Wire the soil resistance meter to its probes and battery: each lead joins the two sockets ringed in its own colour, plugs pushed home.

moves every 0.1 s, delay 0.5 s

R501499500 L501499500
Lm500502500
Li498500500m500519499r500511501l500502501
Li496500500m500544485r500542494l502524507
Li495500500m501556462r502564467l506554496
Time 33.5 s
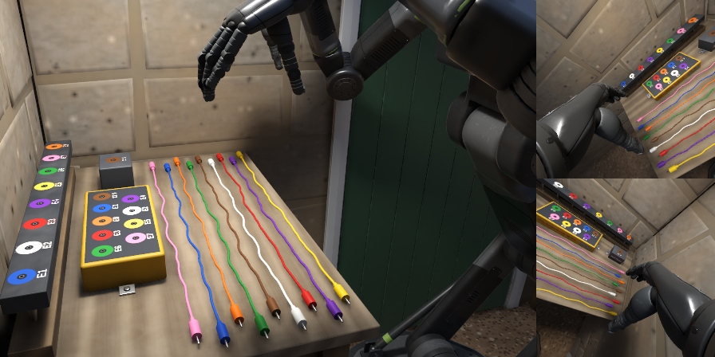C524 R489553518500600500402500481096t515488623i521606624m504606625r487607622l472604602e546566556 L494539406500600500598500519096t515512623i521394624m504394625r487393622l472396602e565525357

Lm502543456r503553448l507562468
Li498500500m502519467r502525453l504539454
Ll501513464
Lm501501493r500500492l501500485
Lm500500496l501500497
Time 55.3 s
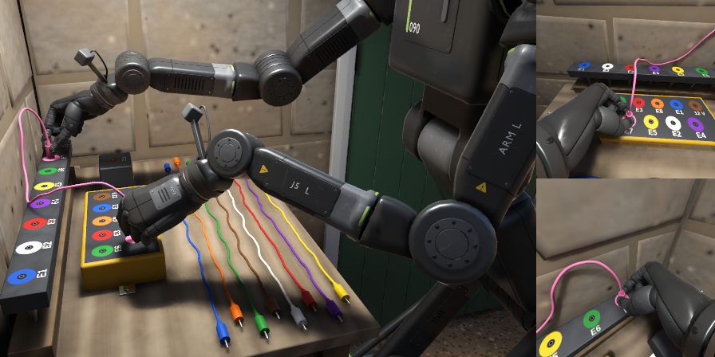C524 R389588477465579450415495552001t517536624i517557625m507545563r490543556l478542551e502559512 L446600420460579547578503562000t517462624i516441626m507455563r490457556l478458551e554579379

Rt501499500i500502500 L501499500t501501499i500498499
R502494501t501499500i500502500 L502496499t501501499i500498499
R505473507t500495500i499506500m500500502r500499501l500499501 L504480495t500505500i499495500m500500502r500501501l500501501e497496492
R511453516t499495500i499506499m500501504r500500503 L508462490t499506500i499494500m500499504r500502504e496493486
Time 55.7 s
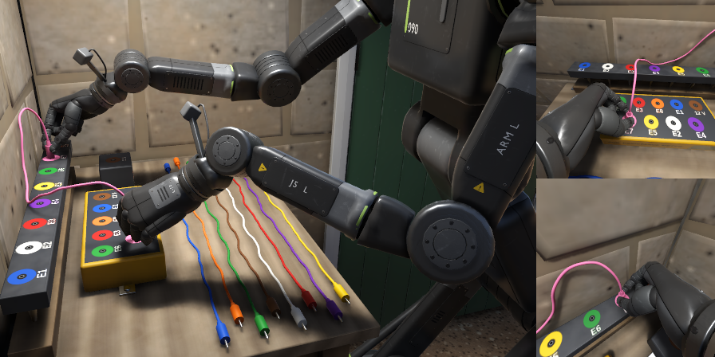C524 R389587477466580451415496552002t516534624i516558626m507545563r490543556l478542551e502559512 L446600420461580546578502562001t517464624i516441626m507455563r490457556l478458551e554579379

R523452530503498501500i499504499m500500505r500499505l501498505 L515455482499500500500t498505501i499497500m500501505r500501504l501502505e499492479
R534467541507496502500t498499500m500498507r500497505l501499503 L522460476498500499500m499502508r500501503l501501503e504493476
R536485544512492506500m500498506r500498506l501499506 L525470473493500497500i500501500r500501506l501501503
R532494539516489511500m500500503r499500503 L524478474489500495500t499500500l501500504
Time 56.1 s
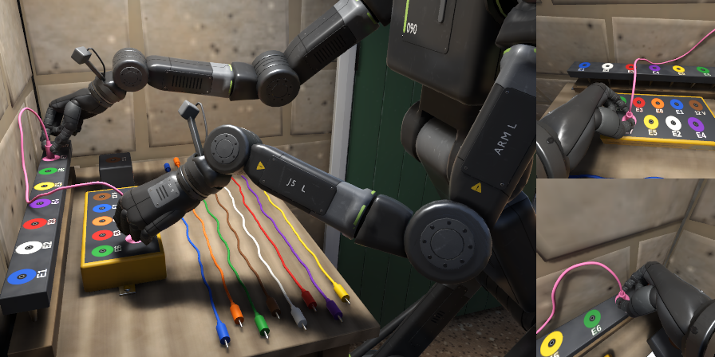C524 R389587477467580451415496552005t517532624i516561626m507545563r490543556l478542551e502559512 L446599420462580546578502562005t518466624i516438626m507455563r490457556l478458551e554579379

R525501531519489516500m500500502r500500503l500499504 L519484481484500494500i500501500m500500502
R522502524520492518500m499500502r500500502l500500502 L513487488481499493500m500500502r500500502l500500504
R520503515521497518500 L510488495479499493500l500500502
R520502506522502516500m500500502 L508488497480499494500
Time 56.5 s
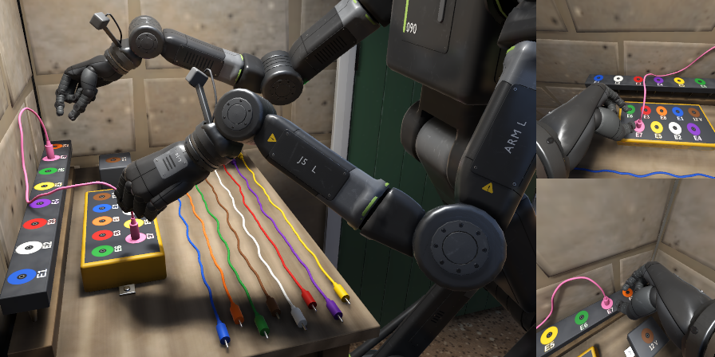C524 R398572489466582454414492550011t516528624i515566625m507544570r490541561l478540555e505561522 L452585413462581545578502562012t516472624i515433626m506456570r490459560l478460555e554576372

R520503497523506513500m500500501e520517492 L510489498480500494500
R519503491524509509500e513515483 L511490497480502493500
R518503487524512504500r500499501e504513475 L514493496481504492500
R517504485525514500500e498510469 L516496494482506492500
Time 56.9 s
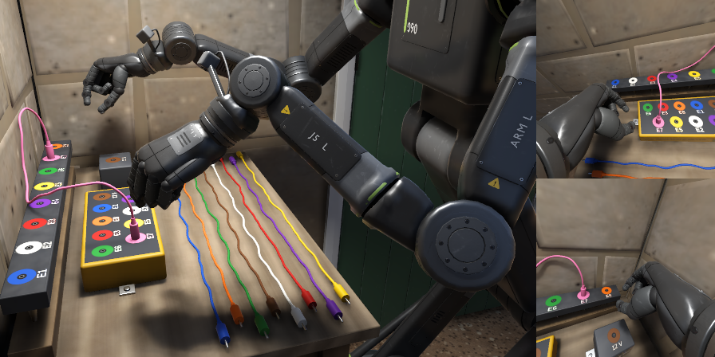C524 R407572501454584470413464534011t515528624i515566625m506543573r490541565l478539559e517566538 L458579406468591526578509562011t515472624i515434626m506457573r490460566l479461559e552573366

R516504484525515497500 L517499492482508491500
R515504484524514494500 L517500491483508490500
R515505486523512490500 L516503489483507489500e494489489
R514505490522510486500 L516504488484506488500
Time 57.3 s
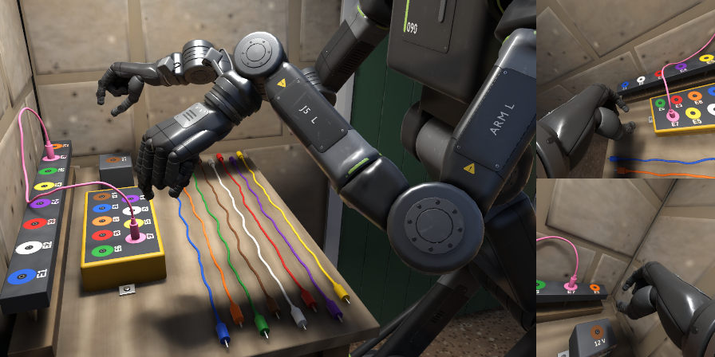C524 R413573502440580499422443526011t515528624i515566625m506543574r490541566l479539559e525572537 L462576404477597501580518557011t515472624i515434626m506457574r490460566l479461560e545569367

R514507496521507482500 L515506486483504487500
R514508502519503479500 L513507486484503487500e497496498
R514511511516497478500 L511513484483501487500e508515515
R513514518513492477500 L510520484483500487500e515525523
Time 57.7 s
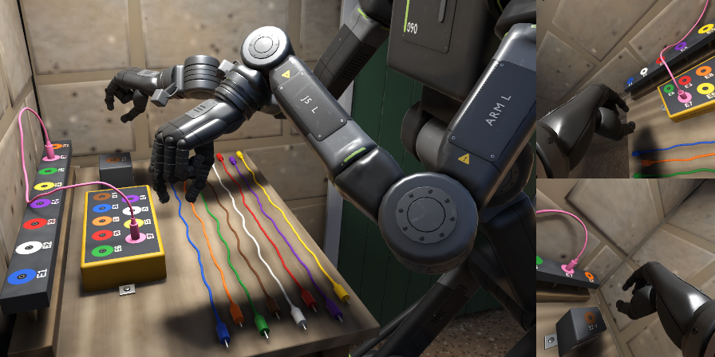C524 R419575497447577534424439521011t515528624i515566625m506543574r490540566l479539559e524575525 L469575400487597481587520545011t515472624i515434626m506457574r490460566l479461560e542566365

R512520526510487478500 L511529485483499487500e515522519
R512525531509484478500 L509533485483500487500e509510507
R514535532510482481500 L509539485483500488500e507505501
R516541531511481484500 L510543485483501489500
